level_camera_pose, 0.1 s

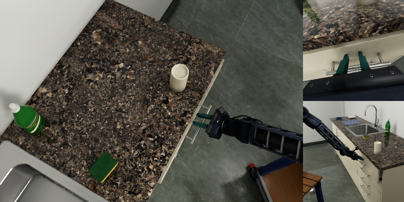R 192 1163 390, -73 57 39, 47 0 88, 30. Camera 1234, 0 93 38, 100 0 0
R548791347427557539547500588030

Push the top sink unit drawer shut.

R540791351427556539547500588030
